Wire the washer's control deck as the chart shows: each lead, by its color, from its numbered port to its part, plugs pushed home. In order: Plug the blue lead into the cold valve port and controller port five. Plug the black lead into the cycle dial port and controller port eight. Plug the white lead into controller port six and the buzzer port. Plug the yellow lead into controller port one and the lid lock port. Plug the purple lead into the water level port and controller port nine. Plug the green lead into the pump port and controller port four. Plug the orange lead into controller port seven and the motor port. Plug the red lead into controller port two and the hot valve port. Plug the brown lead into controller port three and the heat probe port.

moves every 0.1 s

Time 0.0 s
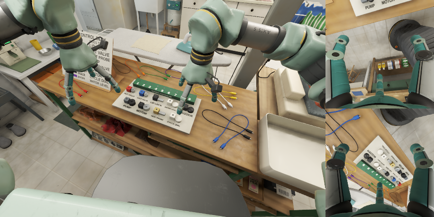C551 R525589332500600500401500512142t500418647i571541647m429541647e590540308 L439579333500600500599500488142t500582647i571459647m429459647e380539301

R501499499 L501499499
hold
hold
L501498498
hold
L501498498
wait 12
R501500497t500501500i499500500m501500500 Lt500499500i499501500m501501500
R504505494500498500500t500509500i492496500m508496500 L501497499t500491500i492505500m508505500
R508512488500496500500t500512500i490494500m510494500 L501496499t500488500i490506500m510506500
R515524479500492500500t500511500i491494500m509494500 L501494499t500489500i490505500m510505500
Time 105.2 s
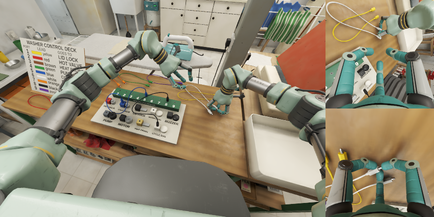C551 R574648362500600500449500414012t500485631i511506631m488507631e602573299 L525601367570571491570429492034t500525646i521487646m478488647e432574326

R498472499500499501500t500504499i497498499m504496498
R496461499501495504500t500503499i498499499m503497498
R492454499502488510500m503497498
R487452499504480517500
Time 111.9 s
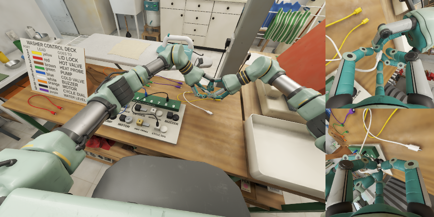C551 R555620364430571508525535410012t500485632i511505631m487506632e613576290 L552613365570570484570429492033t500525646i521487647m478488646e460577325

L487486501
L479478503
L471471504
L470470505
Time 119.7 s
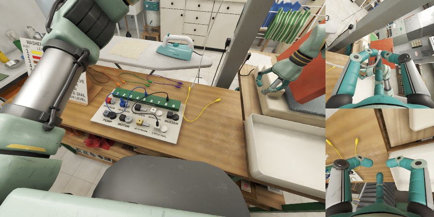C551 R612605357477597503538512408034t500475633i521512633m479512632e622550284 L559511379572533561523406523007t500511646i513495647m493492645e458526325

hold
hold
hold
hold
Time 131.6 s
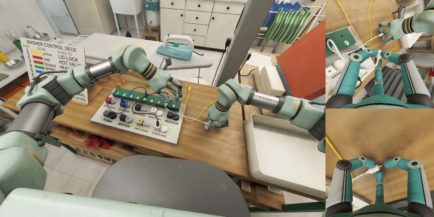C551 R561647336500600500516500401023t500480633i516510633m483510633e613575290 L514603346570571492570429491007t500511645i513495647m494492645e411573320

Rt500504500i495497500m505498500
Rt500505500i495497500m505497500
R499500499t500504500i495497500m504497500
Rt500499500i495497500m500499500
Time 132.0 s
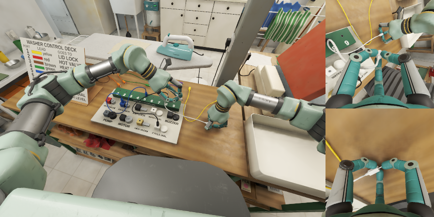C551 R561648336500600500516500401013t500484633i511507633m487508633e613576290 L514603346570571492570429491007t500511645i513495647m494492645e411573320

Rt500501498i498499498m502498498
Rt500503497i496498496m505497496
R500497500t500506497i496497496m508495495
R500489499
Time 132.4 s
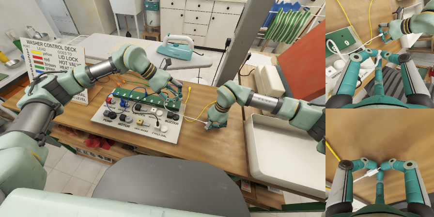C551 R561648336500600500516500401010t500485632i509505631m489507632e613576290 L514603346570571492570429491007t500511645i513495647m494492645e411573320

R499478499m506495496 L498497501500499501500
R497463500501500502500 L493491507500499506500
R494449500501499505500m505495496 L485485515500498512500
R489437502501497510500t500505497 L474479528500496521500
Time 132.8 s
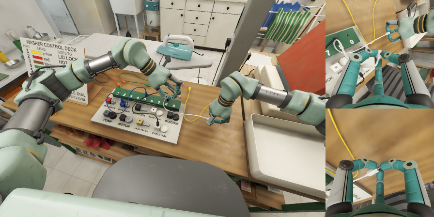C551 R560635337497600501517501401010t500485632i509505631m489507632e615571290 L511600349564576493576435493007t500511645i513495647m494492645e411570321

R484430503502495514500 L464478538500495529500
R479427505503494518500 L457485547500493536500
R475428506503493521500 L454496550501492538500
R471441507504492525500 L457514547502492537500
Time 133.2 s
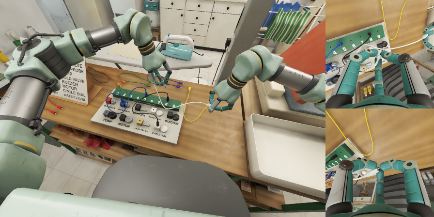C551 R552612339476597503523509403010t500485632i509505631m489507632e618562289 L497598365531595496595469499007t500511645i513495647m494492645e419549326

R466458509506491529500 L461529542502493533500
R462484509508491533500i496499498m504494496 L469540532502494526500
R460503511510491534500 L478543523502496518500
R465514509509493530500 L487542512502498510500
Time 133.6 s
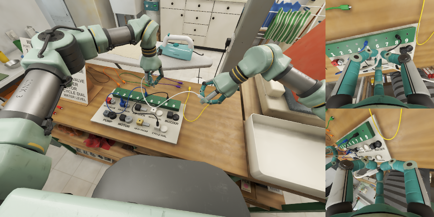C551 R539606342443582507527526407010t500485632i509505631m488507632e618569287 L486610376503600499600497506007t500511645i513495647m494492645e431545328

R472514507508495523500 L494537505
R483509503505497514500 L497528500501500502500
L498519498
L499510498
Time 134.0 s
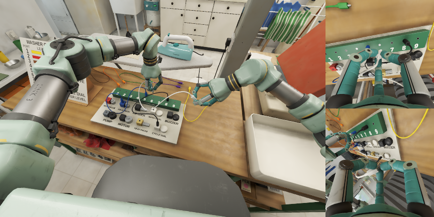C551 R533609344430571508525536410010t500485632i509505631m488507632e617580284 L485620377500600500600500506007t500511645i513495647m494492645e433551329

hold
hold
hold
Ri498498499m505493496
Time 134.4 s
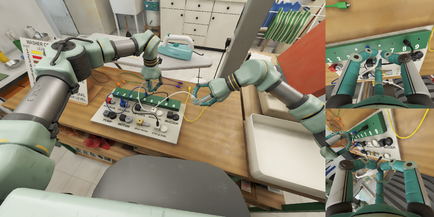C551 R533609344430571508525536410010t500485632i509505631m488507632e617580284 L485621377500600500600500506007t500511645i513495647m494492645e434552329

hold
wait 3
R498499498
hold
hold
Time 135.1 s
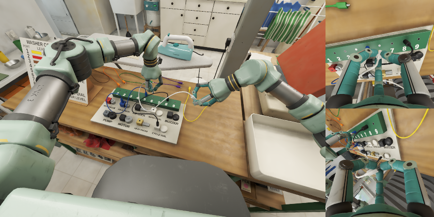C551 R533609344430571508525536410010t500485632i509505632m488507632e617580284 L485621377500600500600500506007t500511645i513495647m494492645e434552329

hold
L499501498502500501500
L500505497504500503500
L500511497506500505500
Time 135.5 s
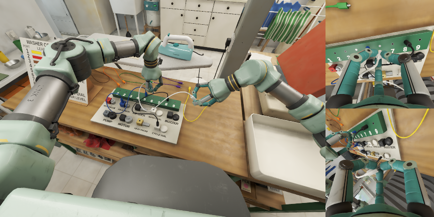C551 R533609344430571508525536410010t500485632i509505632m488507632e617580284 L485622377498600502600502506007t500511645i513495647m494492645e433552329

L500515497507500506500
Ri498499499m505493495 L500517497506500504500
L500517497504500503500
L499516498e503516499
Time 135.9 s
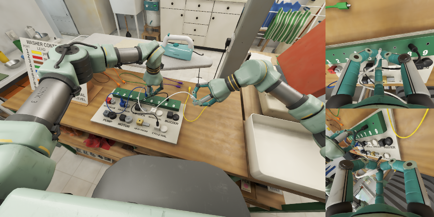C551 R533609344430571508525536410010t500485632i509505632m488507632e617580284 L485628376493599508600506506007t500511645i513495647m494492645e434554329

Re496503502 L499514498
L499512499
L499512498
L499512498
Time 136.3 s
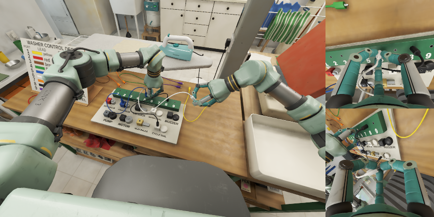C551 R533609344430571509525536410010t500485632i509505632m488507632e616582284 L485631377493599509600507506007t500510645i513495647m494492644e434558329

L498511498i466517474m524519478
hold
L498510498
hold
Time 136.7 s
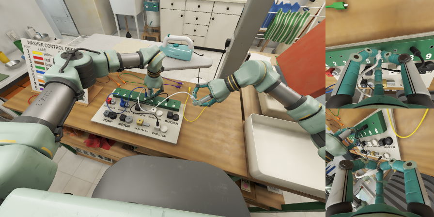C551 R533609344430571509525536410010t500485632i509505632m488507632e616582285 L485631377493599510600506506007t500510645i514495647m495491644e435559329

hold
hold
L497511498
L497513498
L497514498
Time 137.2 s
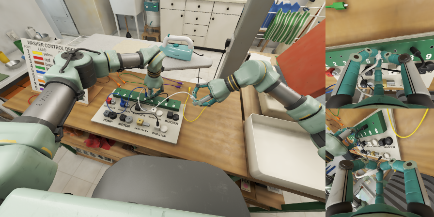C551 R533609344430571509525536410010t500485632i509505632m488507632e616582285 L485632378493599510600506506007t500510645i514495647m495491644e435559330

L498515498
hold
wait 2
L497510498t500478486i466516474m524518479
L497508498t500485491i474512482m517514486
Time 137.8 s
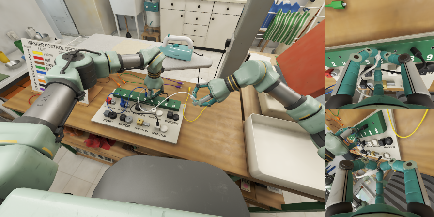C551 R533609344430571509525536410010t500485632i509505632m488507632e616582285 L486633378493599510600506506007t500510645i514495647m495491644e435559330

L497506498t500500498i491502494m501505497
L498504498t500510502i503495500m490498503
L498502498t500512503i505494501m488497504
Rt500505496i499499499m506493494 Lt500511503i506494502m487497504
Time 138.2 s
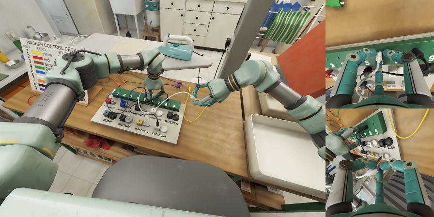C551 R533610344430571508525535410010t500485632i509505632m488507632e616582284 L485634376493599508600507506022t500519646i517491646m485489646e435560328

L499494498t500505501i504497501m493499502
L499493498i501499500m498501500
L499487498t500499500
L499480499t500502500i503499500m498499500
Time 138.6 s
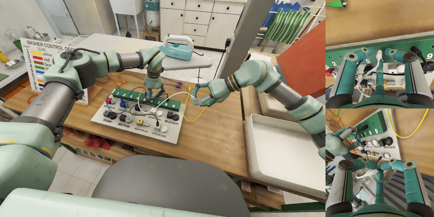C551 R533609344430571509525536410010t500485632i510505632m489507631e616582284 L485631376493599509600507506028t500522647i519489647m481489647e434558329

Ri499499500m505493496 L499468499500500499500m497499500
L501457497500500498500
L506448491499501494500
L514445483497503488500
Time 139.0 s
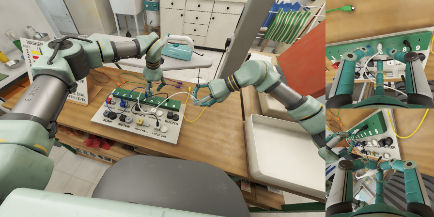C551 R533609344430571508525536410010t500485632i510505632m488507632e616582284 L486617375497600508600503506033t500525647i522488647m478488647e432551328

L525449472495505479500
L535456462494507470500
L541462454494508464500
L544465451494509461500
